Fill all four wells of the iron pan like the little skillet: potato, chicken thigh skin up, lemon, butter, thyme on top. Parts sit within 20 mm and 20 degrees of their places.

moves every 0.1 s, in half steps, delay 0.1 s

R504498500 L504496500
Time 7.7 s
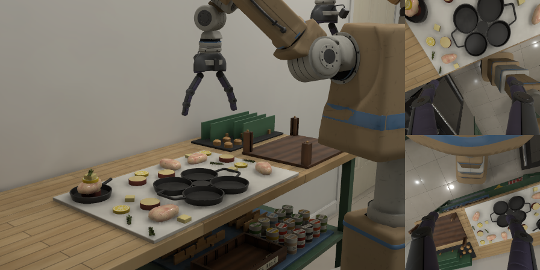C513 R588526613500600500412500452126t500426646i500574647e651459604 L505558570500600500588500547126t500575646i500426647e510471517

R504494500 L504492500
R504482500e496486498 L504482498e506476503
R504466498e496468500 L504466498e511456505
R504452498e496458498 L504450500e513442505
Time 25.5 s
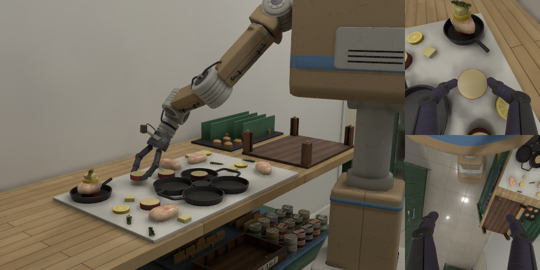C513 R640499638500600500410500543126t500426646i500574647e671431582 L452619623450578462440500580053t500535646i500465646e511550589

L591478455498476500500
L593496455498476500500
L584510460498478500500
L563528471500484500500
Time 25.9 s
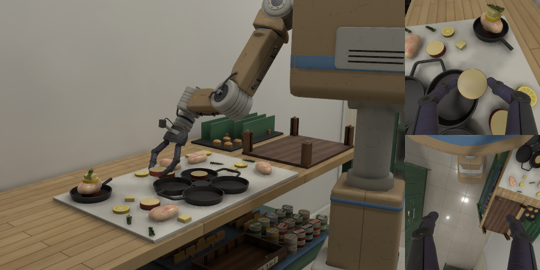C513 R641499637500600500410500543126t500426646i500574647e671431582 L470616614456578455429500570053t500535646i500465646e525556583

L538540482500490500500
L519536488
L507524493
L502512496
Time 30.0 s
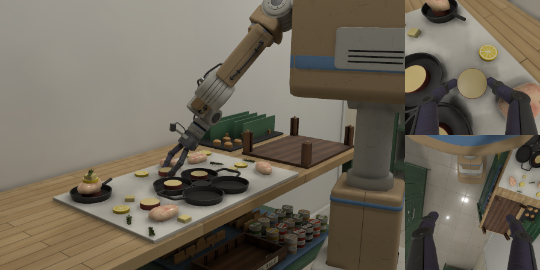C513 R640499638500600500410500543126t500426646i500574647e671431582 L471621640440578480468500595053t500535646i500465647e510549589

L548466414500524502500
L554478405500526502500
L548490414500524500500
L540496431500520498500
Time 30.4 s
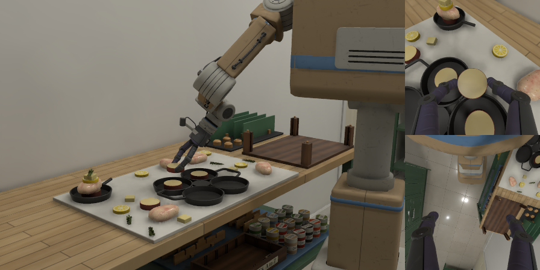C513 R641499637500600500410500543126t500426646i500574647e671431582 L480615625437577490483499599053t500535646i500465647e506539576

L541500437498518498500
L541502437498516498500e438444606
L540502431498516498500e459470634
L536498429498516498500e483498631
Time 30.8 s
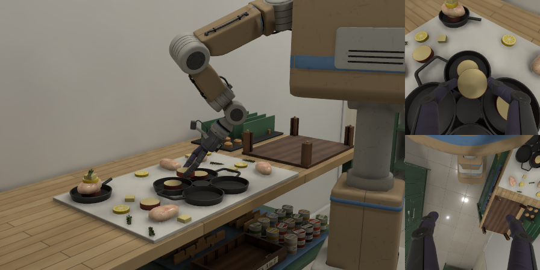C513 R640499637500600500410500543126t500426646i500574647e671432582 L490615611437577500498499600053t500535646i500466647e488520597

L532498426498516500500e509528596
L533506422498518500500e527556555
L533516422498520500500e539572522
L527530438500516500500e543572505
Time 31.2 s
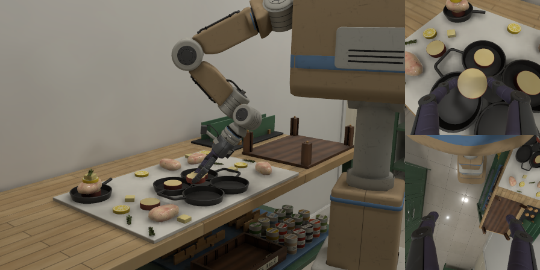C513 R641499638500600500410500543126t500426646i500574647e671431582 L498616596438578508512500599053t500535646i500466647e492530610

L520538461500510502500e540560501
L510534483e529540505
L503522494e517522508
L502510498e507510509
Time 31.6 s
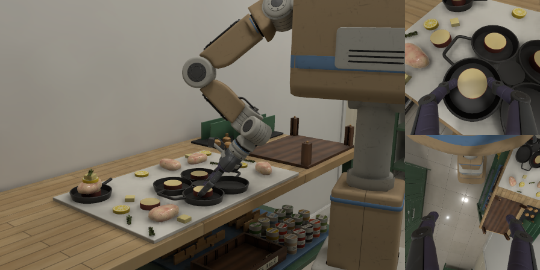C513 R640499637500600500410500543126t500426646i500574647e671432582 L501623589438577512519500598053t500535646i500466647e499540610

L502504498e505506506
Le502504504
hold
hold
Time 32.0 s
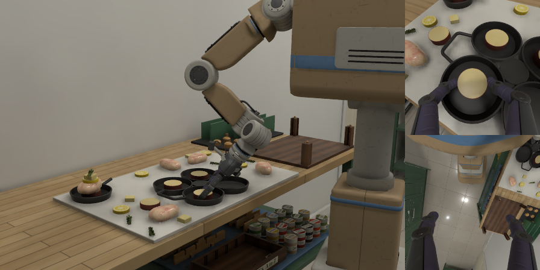C513 R641499637500600500410500543126t500426646i500574647e671431582 L501625589438577511518500598053t500535646i500466647e500540611

Li500508498
L502496498t500497500i500504500
L502494498t500501500i500499500
L500490498t500503500i500497500
L493478495500496500500t500505500i500496500
L481464490500488500500t500509500i500491500
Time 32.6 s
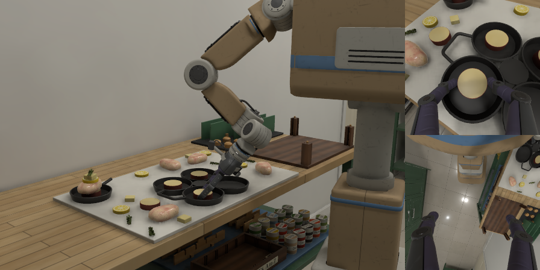C513 R640499637500600500410500543126t500426646i500574647e671431582 L501624589438577511518500598056t500536646i500464647e499540610

L454460481500472500500i500493500
L431468474500458498500
L422478473500452500500t500501500
L422484473500452502500
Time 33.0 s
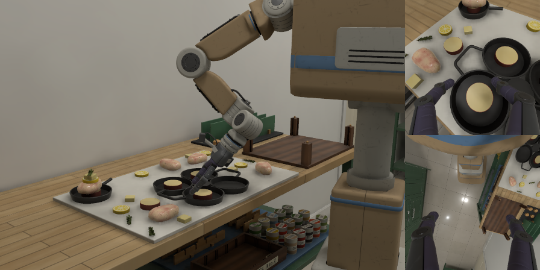C513 R640499637500600500410500543126t500426646i500574647e671431582 L490617585437578497496500600072t500545646i500456647e493528619

L424490472500454502500e489438564
L414496468500448500500
L408504466500444498500
L420518471500452498500
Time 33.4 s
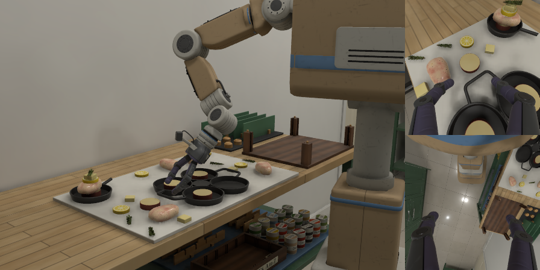C513 R641499638500600500410500543126t500426646i500574647e671431582 L473616578441577476461500592072t500545646i500456647e490516628

L446530482500466498500
L473528489500482500500
L491514495
L500504498500498500500
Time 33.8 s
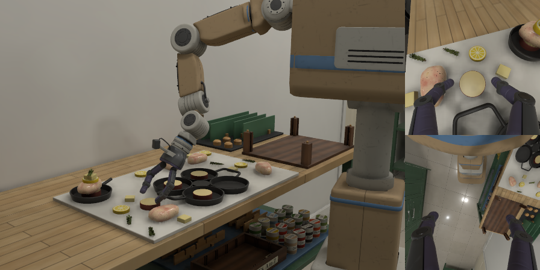C513 R640499638500600500410500543126t500426646i500574647e671431582 L463622575448577464443500582072t500545646i500456647e490517627

hold
hold
hold
hold
hold
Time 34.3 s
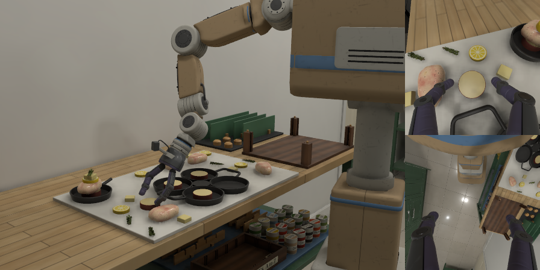C513 R640499638500600500410500543126t500426646i500574647e671431582 L463622575448578464443500582072t500545646i500456647e490517627

hold
L502498496
hold
L502498498
hold
L502500498t500496500i500504500
L502510496t500495500
L502522496i500505500
L502518496t500495500i500505500
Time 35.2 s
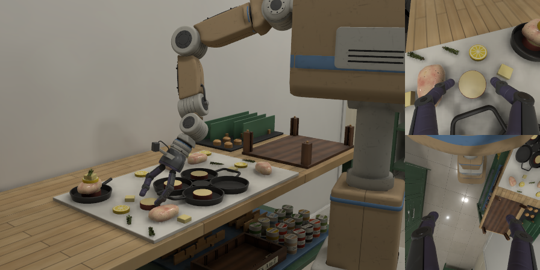C513 R641499638500600500410500543126t500426646i500574647e671431582 L463623575448577464443500582067t500542646i500458647e490518627

Lt500495500i500505500
L500498498t500495500i500505500
Lt500495500i500505500
Lt500495500i500505500
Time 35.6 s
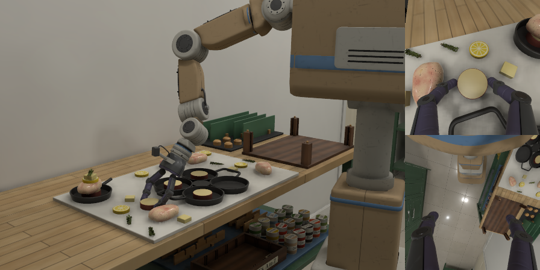C513 R640499637500600500410500543126t500426646i500574647e671431582 L463626575448578464443500582055t500535646i500464647e491521626

L502494498t500497499i500504499
L504480500t500495498i500510498
L506460503500496500500
L526444515500482500500t500494499
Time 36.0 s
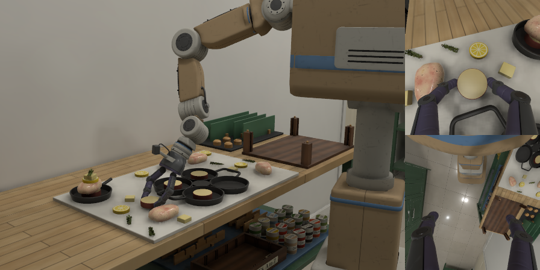C513 R640499637500600500410500543126t500426646i500574647e671431582 L464622575449578463442500581053t500535646i500465647e490517627

L548438533500468500500
L572452550500454500500
L588466562500442500500
L594482566500438500500
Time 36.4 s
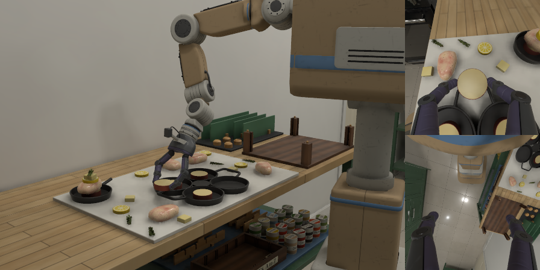C513 R641499638500600500410500543126t500426646i500574647e671431582 L475613583459578452424500565053t500535646i500465647e490508633

L594490568498436500500
L594494566498436500500
L596496565500434500500
L594498564500436500500
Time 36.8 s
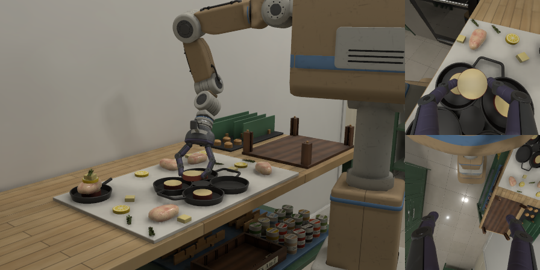C513 R640499638500600500410500543126t500426646i500574647e671431582 L495611597484578439403500525053t500535646i500465647e491505637

L594502564500436498500
L587514558500442498500
L576528552500448500500
L558544536500462500500
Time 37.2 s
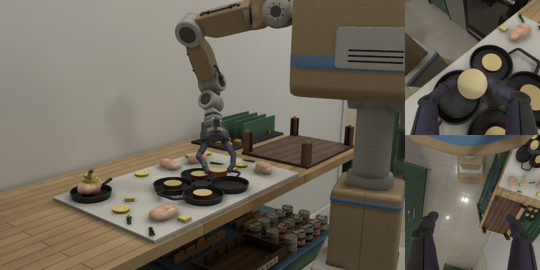C513 R641499638500600500410500543126t500426646i500574647e671431582 L516615611514577438403500477053t500535646i500465647e493509639

L535552520502476500500
L517544508
L506526499
L502514498500500500500
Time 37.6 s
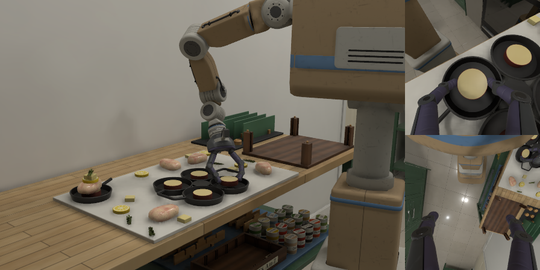C513 R640499638500600500410500543126t500426646i500574647e671431582 L521624614521577440406500467053t500535646i500465647e496518639

L500506496
hold
L500498498502500500500
hold
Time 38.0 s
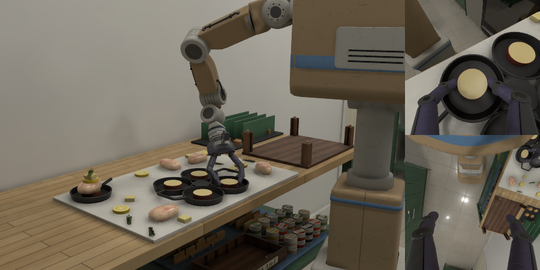C513 R641499638500600500410500543126t500426646i500574647e671431582 L520625614521577440406500467053t500535646i500465647e496519638

hold
Lt500495499i500507499
L502496496t500498500i500503500
L502494496t500501500i500499500
L502490498t500503500i500497500
L506476503502502502500t500505500i500495500
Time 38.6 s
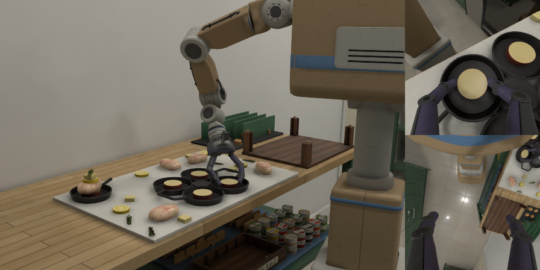C513 R640499638500600500410500543126t500426646i500574647e671431582 L521625614521578441406500467055t500536646i500464647e496518638

L516462514504502502500t500509500i500492500
L535458538510506503500t500507500i500494500
L553464560519508506500t500504500
L567470577523510507500
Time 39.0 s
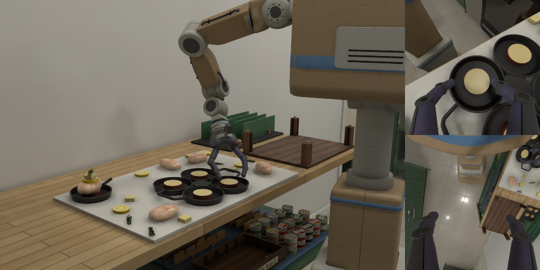C513 R640499637500600500410500543126t500426646i500574647e671431582 L524619618519580443405500469069t500543646i500458647e494514640

L574478584525512507500
L575484588527512507500
L574488586527512505500
L574494586527512505500
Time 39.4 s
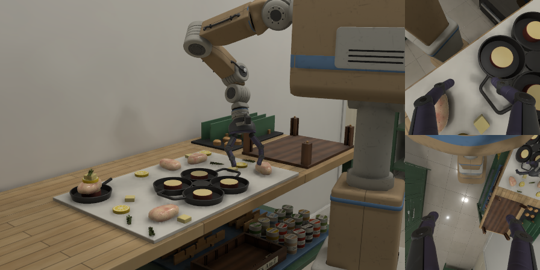C513 R641499638500600500410500543126t500426646i500574647e671431582 L539614639509591459403500477071t500544646i500457647e500518645

L572502582527512505500e553534544
L558516564521510504500e549526539
L537528540514506502500e537524524
L518524518
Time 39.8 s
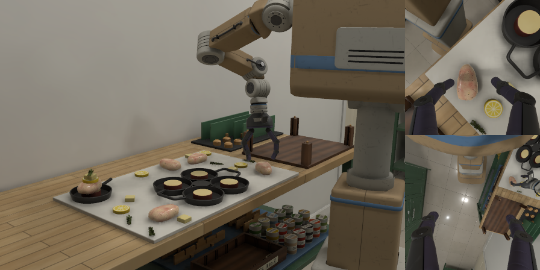C513 R641499638500600500410500543126t500426646i500574647e671431581 L552617655504596473401500485071t500544646i500457647e510525653

L506512503
hold
L500500496
hold
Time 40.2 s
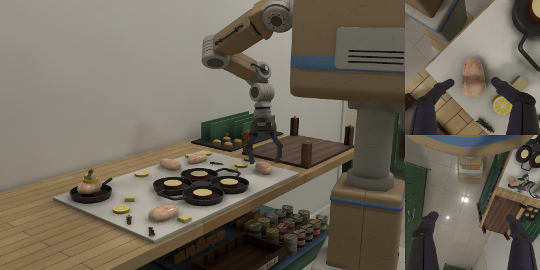C513 R640499637500600500410500543126t500426646i500574647e671431581 L554620657504597475401500485071t500544646i500457647e511526653

hold
L499514494t500494500i500506500
L497528492t500488500i500512500
L497526492t500488500i500512500
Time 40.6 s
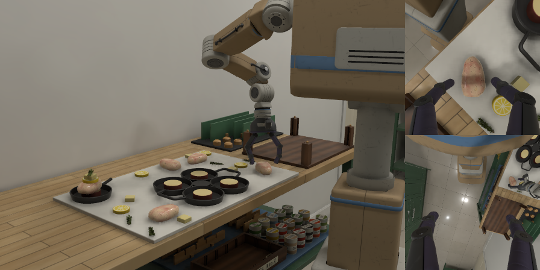C513 R641499638500600500410500543126t500426646i500574647e671432581 L553622656504597475401500485066t500541646i500459647e511527652

L500512496t500488500i500512500
Lt500498500i500503500
Lt500496499i500507498
Li500508498
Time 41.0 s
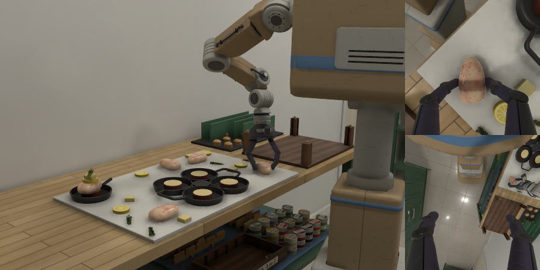C513 R641499638500600500410500543126t500426646i500574647e671431581 L553625656504597475401500485046t500531646i500469646e512528652

Lt500493499i500509498
Lt500494499
L500494498
L497482494502496500500
L493466489500486500500
L480456470500460500500
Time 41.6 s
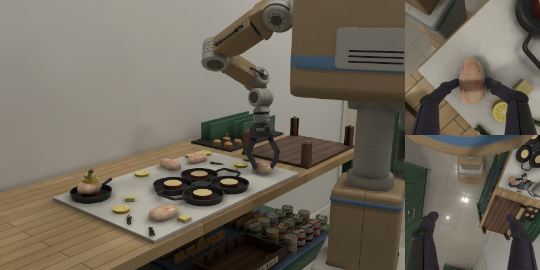C513 R640499638500600500410500543126t500426646i500574647e671432581 L552622655505597476402500481045t500531646i500469646e509526651

L466456454500432500500
L455464439500414500500
L450474433500406500500
L450484433500404498500
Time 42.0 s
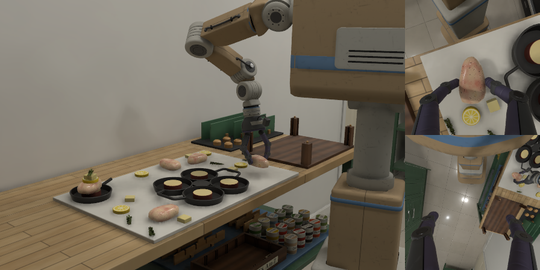C513 R640499637500600500410500543126t500426646i500574647e671431581 L544616644516597482427500432045t500531646i500469646e495511642

L452490433500404498500
L452492433500402498500
L450492431500400500500
L450492433502402500500
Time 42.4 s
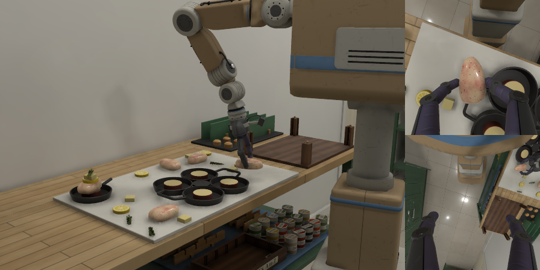C513 R641499638500600500410500543126t500426646i500574647e671432582 L536614633524597494479499402045t500531646i500469646e491499638

L452494433502404500500
L450498433502404500500
L452502433500406500500
L459512440500416500500
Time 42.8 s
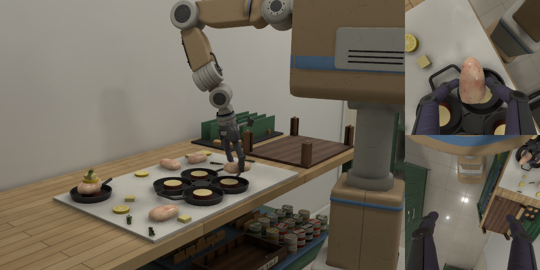C513 R640499638500600500410500543126t500426646i500574647e671432582 L524614619521597512553499415045t500531646i500469646e489500634

L468520453502434502500
L482522470502462502500
L494518487500486502500
L502514496
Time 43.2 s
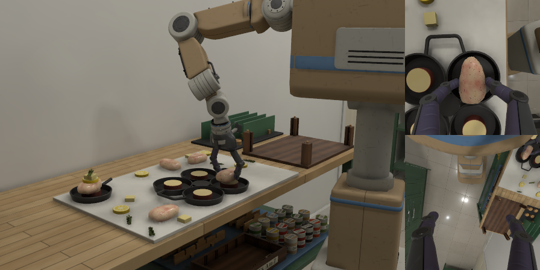C513 R640499637500600500410500543126t500426646i500574647e671432582 L520619613516597518577500436045t500531646i500469646e488509629

L502508498
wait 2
Lt500496499i500506499
L502496498t500499500i500502500
L502494498t500501500i500499500
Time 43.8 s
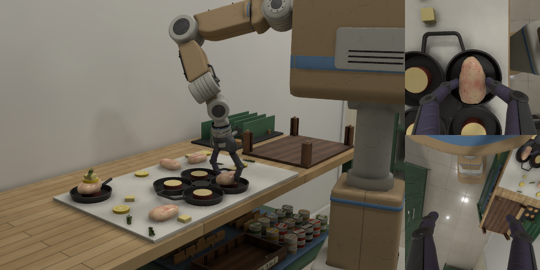C513 R640499638500600500410500543126t500426646i500574647e671432582 L520620613515597518577500436046t500531646i500469646e488510628

L500490498t500503500i500497500
L498476502t500505500i500495500
L495460513t500512500i500488500
L486454538502498500500i500490500
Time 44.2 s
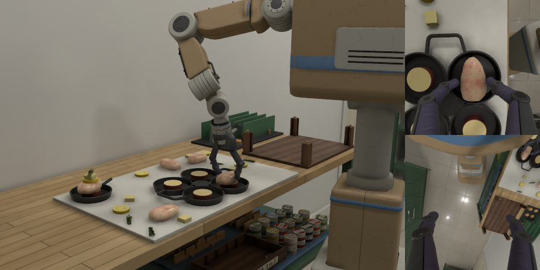C513 R640499637500600500410500543126t500426646i500574647e671432582 L519616614515597518577500436057t500537646i500463647e488506630

L478458567t500507500
L470472590500496498500
L464486605
L458496611500496500500
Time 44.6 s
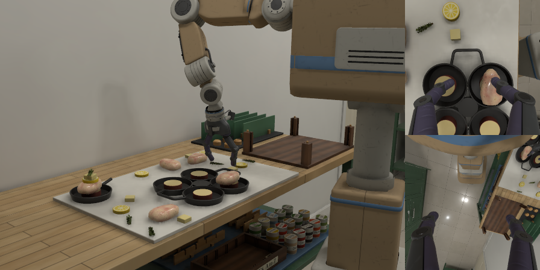C513 R641499638500600500410500543126t500426646i500574647e671432582 L513610632516597519578500438071t500544646i500457647e490491637

L460500607500496500500
L458502609500496500500
L460502609500496502500
L460502609500496502500
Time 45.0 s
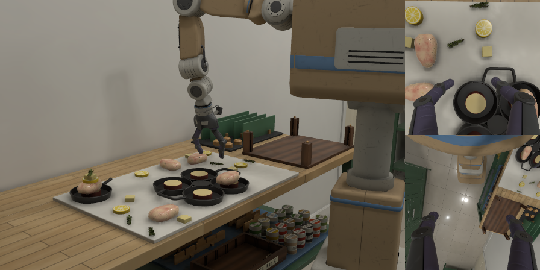C513 R640499638500600500410500543126t500426646i500574647e671432581 L504611655515597519580500440071t500544646i500457647e491486639

L462504609
L462510607500496500500
L465516597
L472528574
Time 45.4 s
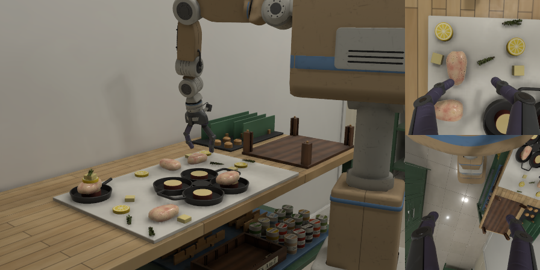C513 R641499638500600500410500543126t500426646i500574647e671432581 L497613675515597519581499442071t500544646i500457647e491491639

L483536546502498502500
L494528521
L499512506
L500502496500500502500
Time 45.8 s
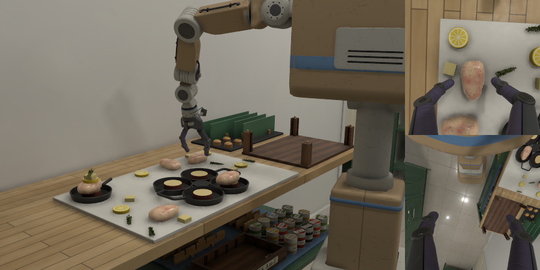C513 R640499638500600500410500543126t500426646i500574647e671431581 L494620684515597520582499443071t500544646i500457647e492503639

hold
hold
L502496498
L502498498t500494500i500506500
L502514496500504500500t500488500i500512500
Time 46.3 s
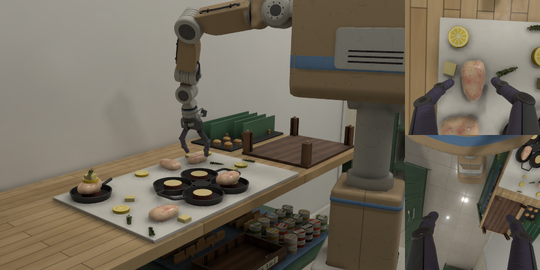C513 R640499638500600500410500543126t500426646i500574647e671431581 L494620684514597520582500442071t500544646i500457647e492504639

L502528496500508500500t500488500i500512500
L502524496t500488500i500512500
L500510498t500498500i500503500
L500500496t500496499i500507499
